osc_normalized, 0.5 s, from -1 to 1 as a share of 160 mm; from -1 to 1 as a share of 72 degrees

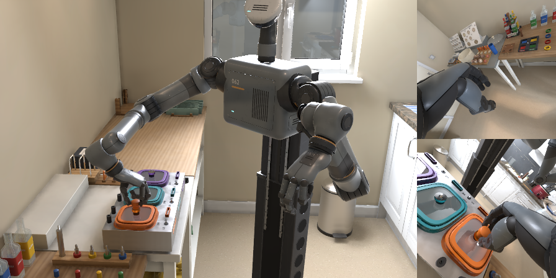R 506 -177 1014, 0 0 -100, -82 58 0, 25, tips 16 26 123, 25 68 125, 6 66 125, -13 40 66. L 455 436 1240, 0 -1 -100, -100 -1 0, 36, tips 17 -20 124, 26 -73 124, 6 -73 124, -13 -40 67. Base. Camera 1255 955 1767, -65 -67 -36, -72 69 1

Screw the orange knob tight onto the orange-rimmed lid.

[-0.007, -0.005, -0.003, -0.001, 0.000, -0.416, 0.79, 0.000, 0.000, 0.000, 0.000, 0.000, 0.000, 0.000, 0.000, 0.000, 0.000, 0.000, -0.016, 0.000, 0.000, 0.000, 0.000, 0.000, 0.000, 0.24, 0.000, 0.000, 0.000, 0.000, 0.000, 0.000, 0.000, 0.000, 0.000, 0.000, 0.000, 0.000, 0.000, 0.000, 0.000]
